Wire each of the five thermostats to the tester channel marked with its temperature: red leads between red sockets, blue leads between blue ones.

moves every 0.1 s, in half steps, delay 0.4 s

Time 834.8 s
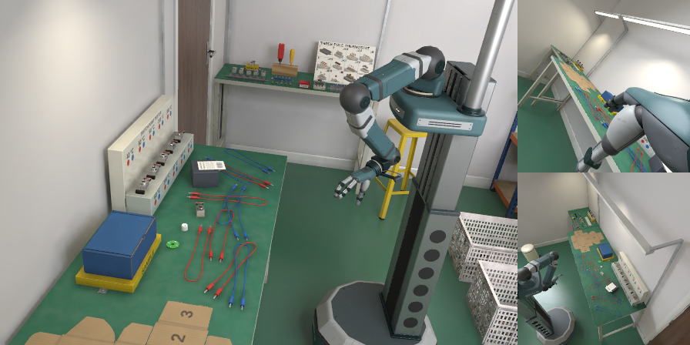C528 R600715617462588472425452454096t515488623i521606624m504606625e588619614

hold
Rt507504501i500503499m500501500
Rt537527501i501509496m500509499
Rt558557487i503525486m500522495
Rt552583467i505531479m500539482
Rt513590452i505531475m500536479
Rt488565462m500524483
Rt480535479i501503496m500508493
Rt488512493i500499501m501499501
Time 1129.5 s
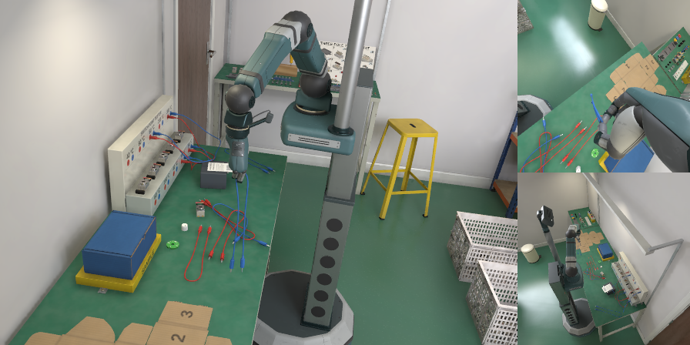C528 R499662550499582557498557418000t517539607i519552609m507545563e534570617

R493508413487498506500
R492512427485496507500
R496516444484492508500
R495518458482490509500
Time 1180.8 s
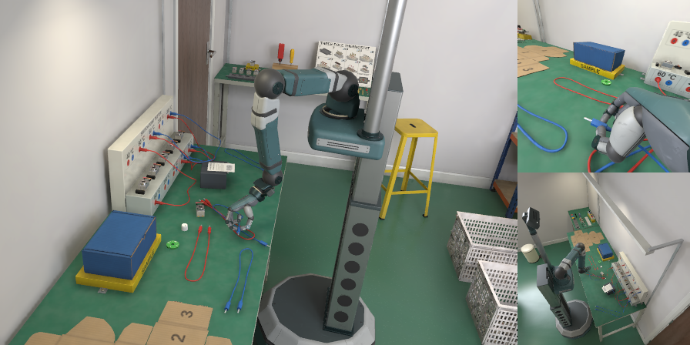C528 R501744599500585448400501501002t518533607i519554610m507545563e519615620

R485398552488536481500t502519488i505477482
R482396551486538481500t503522485i506475479
R479396550485540479500t503524483i507474476
R478396549485542479500t503526481i507472474
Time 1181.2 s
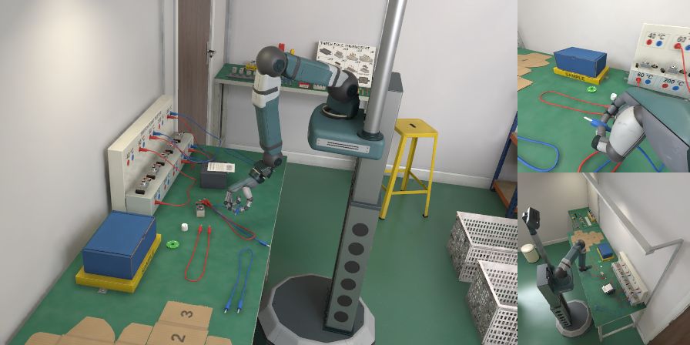C528 R499727606498582443402510518001t518533607i519554610m507545563e519598627

R478396549485542479500
R477396547483544480500t504526481
R475396546483544480500
R475396546483546480500
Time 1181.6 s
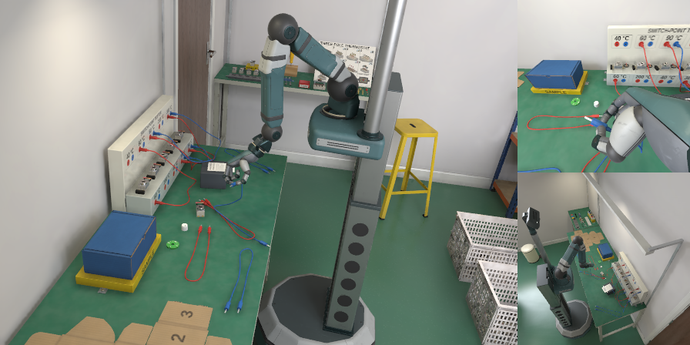C528 R495706616493577436413527541001t518533607i519554610m507545563e526575640

R473394547483546480500
R472394546484546482500
R472394543486544481500
R475392539487542482500
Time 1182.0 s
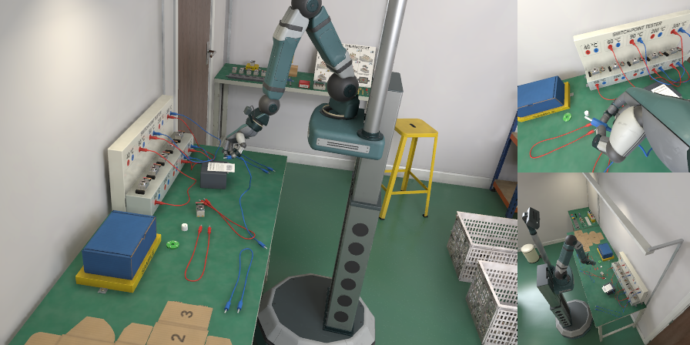C528 R490685625482570431434544561001t518534607i519554610m507545563e544555653

R477390535487540482500
R482388528488538484500
R487384517489534486500
R494382506490530487500
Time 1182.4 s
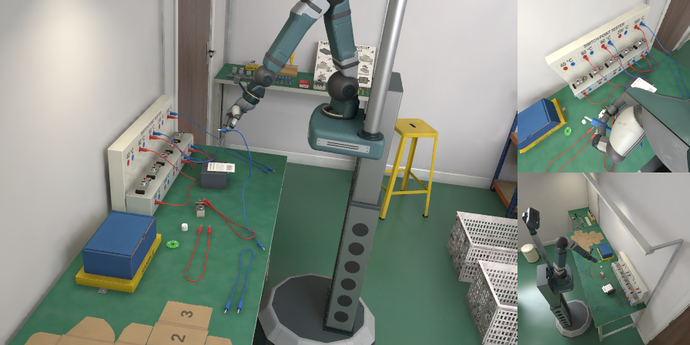C528 R485663634469565431463559572001t518534607i519554610m507545563e565544662

R500382496490526487500
R504384488491520489500
R507386481494516490500
R510396478496508493500
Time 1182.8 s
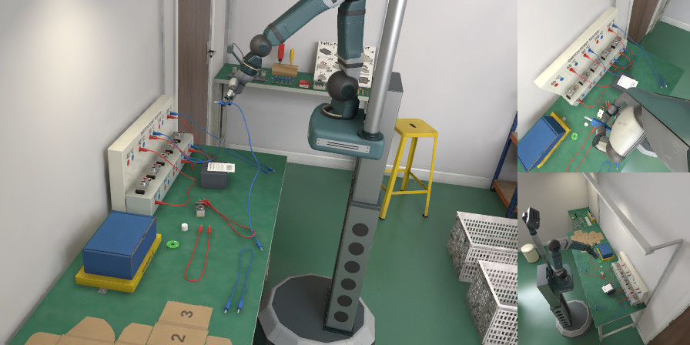C528 R482640640458563435489568573001t518534607i519554610m507545563e582541667

R508410479497502495500
R507426481
R505442485
R504466491500498500500
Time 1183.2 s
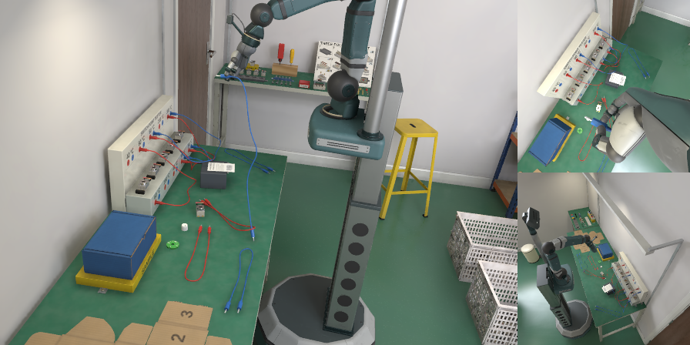C528 R483619638454563437503572570001t518534607i519554610m507545563e592541669

hold
Rt503522484i507473477m500500499
Rt502519487i506476480m500501498
Rt501515490i505479484
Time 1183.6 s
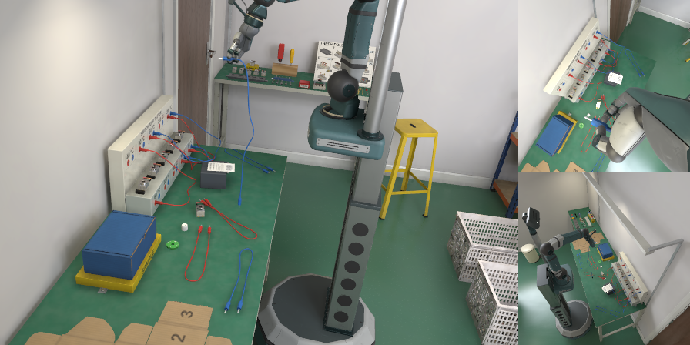C528 R484602635455563437506573569001t518534607i519554610m507545563e595541670

Rt500511492i504482487
hold
hold
Rm500499501
